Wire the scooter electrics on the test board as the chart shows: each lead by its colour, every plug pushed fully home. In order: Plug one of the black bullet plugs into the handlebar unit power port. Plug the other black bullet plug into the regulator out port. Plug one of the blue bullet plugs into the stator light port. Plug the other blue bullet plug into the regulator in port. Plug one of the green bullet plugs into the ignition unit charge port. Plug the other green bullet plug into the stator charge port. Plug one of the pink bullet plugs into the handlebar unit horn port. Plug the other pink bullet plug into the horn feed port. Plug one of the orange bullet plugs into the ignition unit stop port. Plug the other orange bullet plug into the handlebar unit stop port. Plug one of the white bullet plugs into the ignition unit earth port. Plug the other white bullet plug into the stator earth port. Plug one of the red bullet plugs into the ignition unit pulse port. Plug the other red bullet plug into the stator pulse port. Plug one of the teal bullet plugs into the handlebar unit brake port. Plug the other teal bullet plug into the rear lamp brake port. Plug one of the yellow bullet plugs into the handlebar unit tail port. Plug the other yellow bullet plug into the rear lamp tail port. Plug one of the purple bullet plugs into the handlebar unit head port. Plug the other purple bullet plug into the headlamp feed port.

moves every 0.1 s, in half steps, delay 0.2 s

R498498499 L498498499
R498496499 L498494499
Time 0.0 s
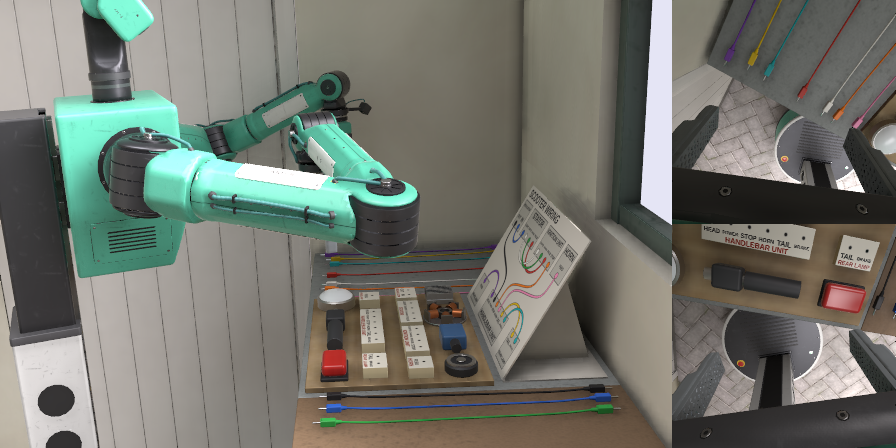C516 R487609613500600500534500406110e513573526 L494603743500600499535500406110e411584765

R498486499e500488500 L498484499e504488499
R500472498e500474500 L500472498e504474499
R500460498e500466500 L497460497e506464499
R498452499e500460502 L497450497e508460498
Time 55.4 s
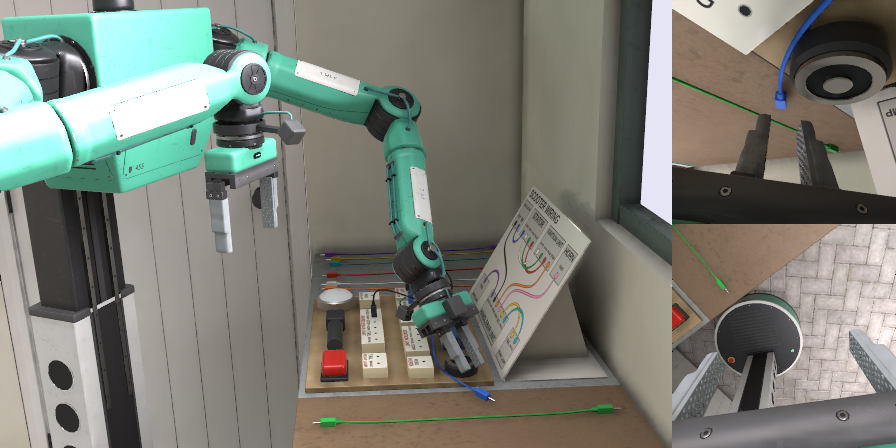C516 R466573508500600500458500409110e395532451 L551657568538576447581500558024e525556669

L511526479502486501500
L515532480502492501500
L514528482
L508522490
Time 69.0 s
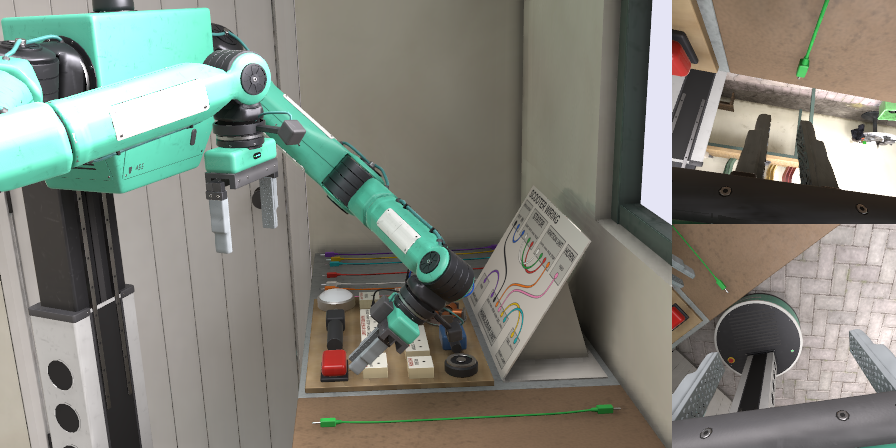C516 R466573508500600500458500409110e395532451 L497648546426567500501500400024e499585625

L490522502500500500500
hold
hold
hold
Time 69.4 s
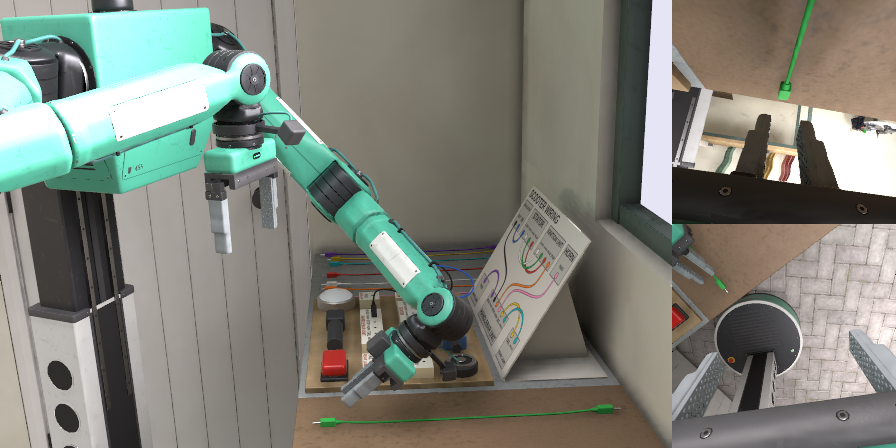C516 R466573508500600500458500409110e395532451 L494656543423564499501500400024e495585620

hold
hold
hold
L498498507
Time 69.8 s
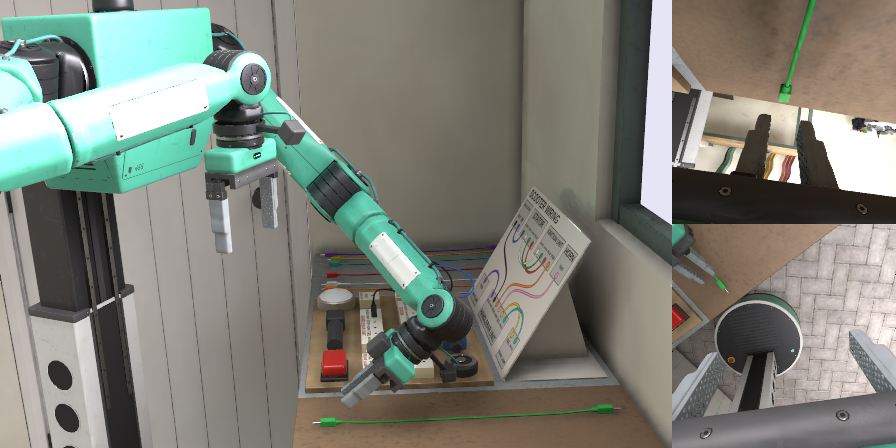C516 R466573508500600500458500409110e395532451 L495656543423564499501500400024e495585620

hold
hold
hold
L486508503
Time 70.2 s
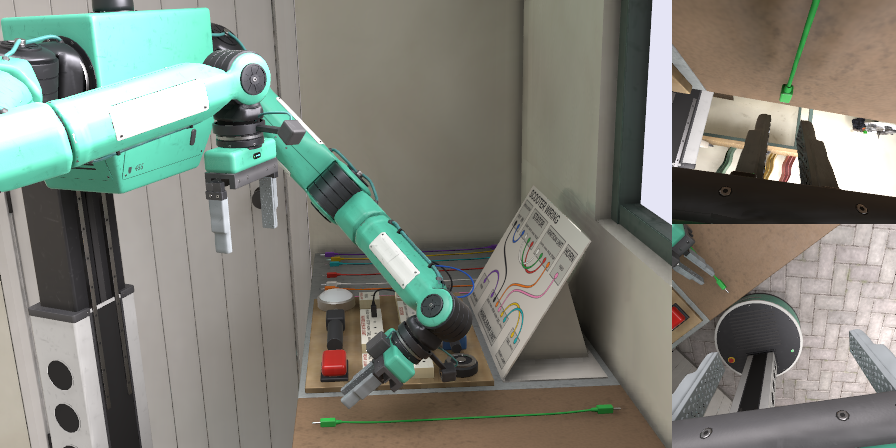C516 R466573508500600500458500409110e395532451 L495656544423564499501500400024e495586621

L474522502
L464534503
L464536503
L474528504
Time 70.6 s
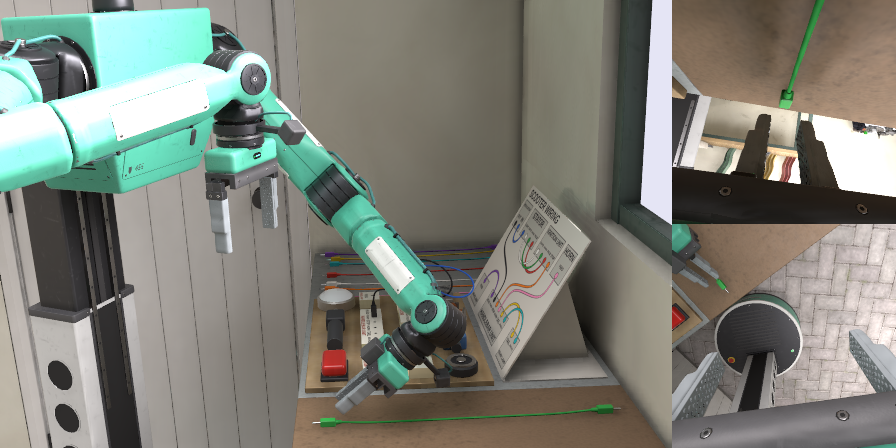C516 R466573508500600500458500409110e395532451 L490661544423564499501500400024e493588621

L486518503
L495510503
L499506502
L499504502
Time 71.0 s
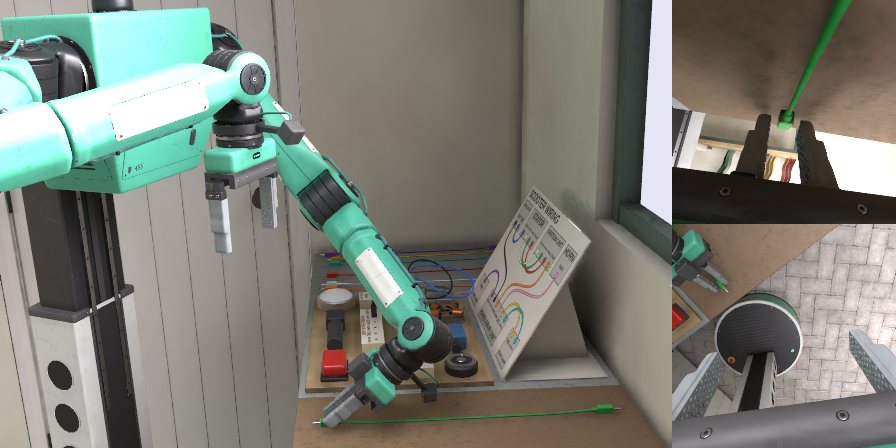C516 R466573508500600500458500409110e395532451 L486665544423564499501500400024e490590620

L499502502
hold
hold
hold
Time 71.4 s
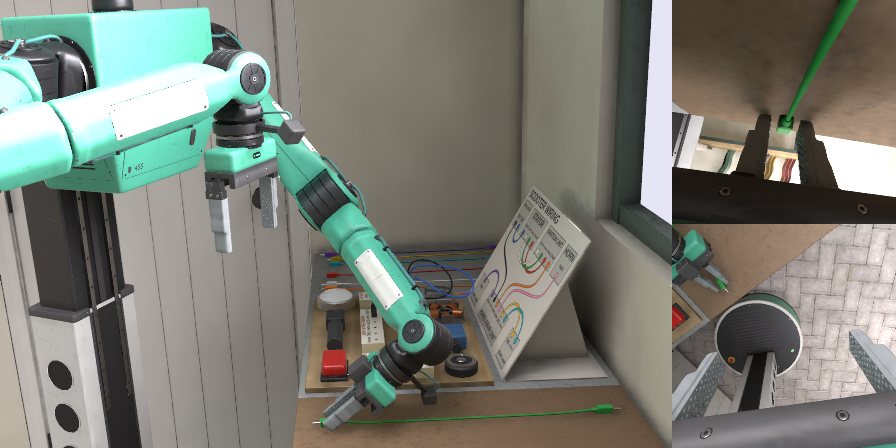C516 R466573508500600500458500409110e395532451 L487666544423564499501500400024e490589618

L499504504500498498477
hold
hold
L497504503500500500500
hold
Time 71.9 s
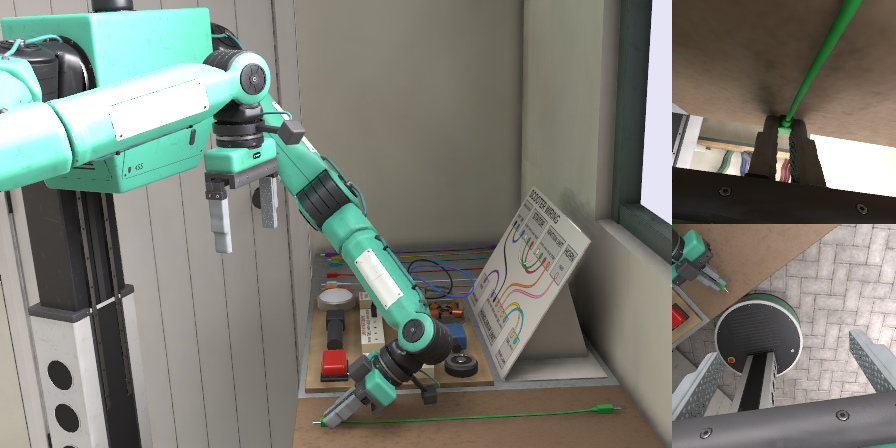C516 R466573508500600500458500409110e395532451 L487666544423564499502500400011e490590619

hold
L499494502
L501484504e513496511
L500460508
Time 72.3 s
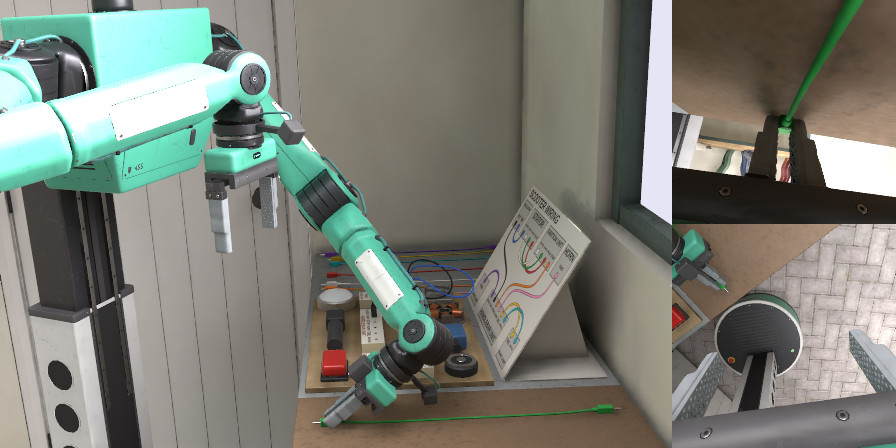C516 R466573508500600500458500409110e395532451 L487666544423564499502500400011e490590619

L496438516
L485418522
L475402531
L466390537e528500571
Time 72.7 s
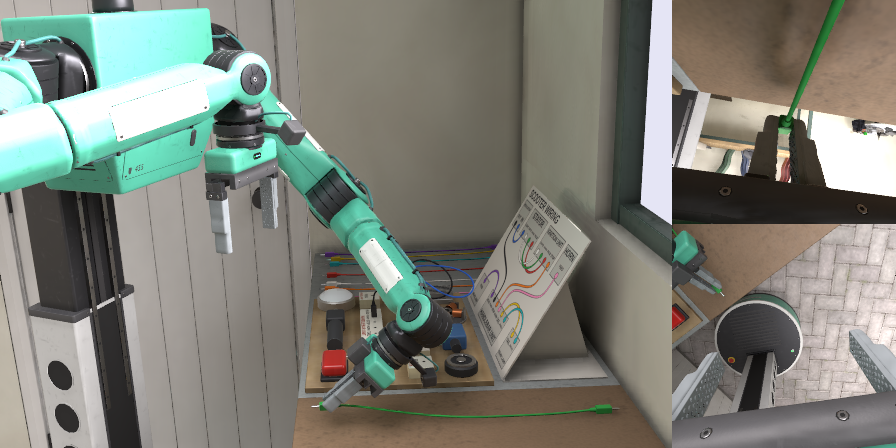C516 R466573508500600500458500409110e395533451 L486654546424565499502500400011e496591630

L459384541e527496567
L457384542500500500500
L457384542501500496500
L457386544501502489500
